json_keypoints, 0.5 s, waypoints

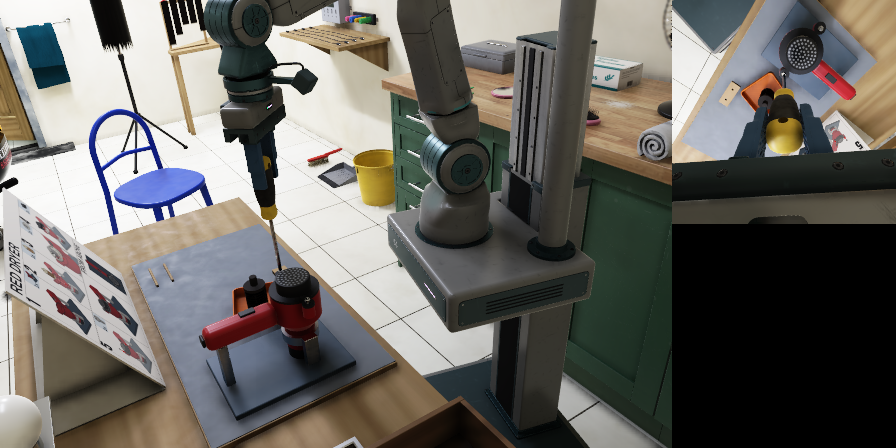R 455 183 329, 0 -1 -100, 53 85 -1, 31. Base. Camera 514 949 647, -18 -86 -48, -96 25 -9
{"arm": {"points": [455.0, 184.3, 448.6, 441.0, 161.2, 328.9, 468.3, 204.4, 328.3]}, "base": [0.0, 0.0, 0.000]}

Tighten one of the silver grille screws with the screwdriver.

{"arm": {"points": [456.5, 184.5, 444.4, 436.7, 188.3, 324.2, 477.4, 178.9, 324.5]}}
